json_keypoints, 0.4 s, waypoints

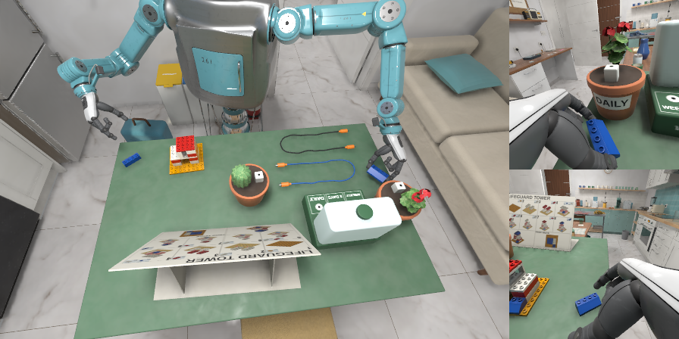R 453 -285 110, -6 61 -79, 99 11 1, 53, tips 15 1 125, 15 93 126, 6 44 74. L 372 661 51, 48 -28 -83, -53 -85 -2, 39, tips 15 -10 124, 15 -83 126, 6 -44 63. Base. Camera 892 322 756, -51 -11 -85, -24 97 1
{"right": {"points": [460.0, -358.9, 204.5, 416.6, -289.3, 109.7, 488.8, -281.2, 110.4], "thumb": [15.5, 0.6, 124.5], "index": [15.1, 92.8, 125.7], "middle": [6.0, 43.7, 74.0]}, "left": {"points": [314.9, 694.7, 150.7, 356.4, 636.1, 50.1, 387.9, 686.2, 51.3], "thumb": [15.1, -9.5, 124.5], "index": [15.4, -83.0, 125.5], "middle": [6.1, -44.5, 63.1]}, "base": [0.0, 0.0, 0.000]}

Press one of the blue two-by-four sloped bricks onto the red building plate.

{"right": {"points": [460.0, -358.9, 204.5, 416.7, -289.3, 109.7, 488.8, -281.2, 110.4], "thumb": [15.5, 0.4, 124.5], "index": [15.1, 92.6, 125.7], "middle": [6.1, 43.7, 74.1]}, "left": {"points": [315.9, 694.3, 166.4, 361.4, 641.9, 66.1, 384.8, 679.0, 66.9], "thumb": [16.0, -21.5, 123.6], "index": [16.2, -71.5, 124.6], "middle": [6.1, -44.8, 63.0]}, "base": [-0.2, -0.1, 0.000]}
